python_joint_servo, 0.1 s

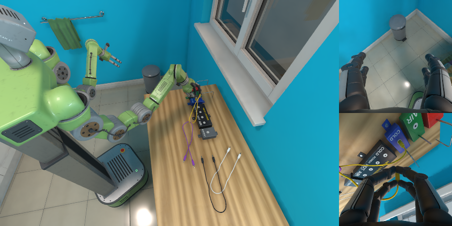R joints -7 27 35 56 13 -111 18, 724 -219 156, 46 -33 -82, 86 38 33, 0, tips 18 -4 145, 18 5 146, -18 13 145, -18 -3 145. L joints 38 -16 63 86 42 -122 113, 470 504 177, 45 36 -82, 37 -91 -19, 126, tips 18 74 147, 18 -74 147, -18 -74 147, -18 74 147. Torso joints 610. Base. Camera 136 -668 924, 37 47 -80, 76 -65 -3
right.servo_j([-0.116, 0.479, 0.609, 0.975, 0.233, -1.935, 0.321])
right.gripper.move(0.000)
right.move_thumb(0.018, -0.004, 0.145)
right.move_index(0.018, 0.005, 0.146)
right.move_middle(-0.018, 0.013, 0.145)
right.move_ring(-0.018, -0.003, 0.145)
left.servo_j([0.668, -0.271, 1.105, 1.504, 0.737, -2.131, 1.970])
left.gripper.move(0.126)
left.move_thumb(0.018, 0.074, 0.147)
left.move_index(0.018, -0.074, 0.147)
left.move_middle(-0.018, -0.074, 0.147)
left.move_ring(-0.018, 0.074, 0.147)
torso.move(0.610)
base.move(0.000, 0.000, 0.000)

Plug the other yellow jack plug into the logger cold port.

right.servo_j([-0.132, 0.611, 0.507, 0.809, 0.147, -1.946, 0.145])
right.move_thumb(0.018, 0.025, 0.125)
right.move_index(0.018, -0.035, 0.113)
right.move_middle(-0.018, -0.028, 0.116)
right.move_ring(-0.018, 0.037, 0.113)
left.servo_j([0.669, -0.270, 1.111, 1.501, 0.742, -2.139, 1.974])
torso.move(0.608)
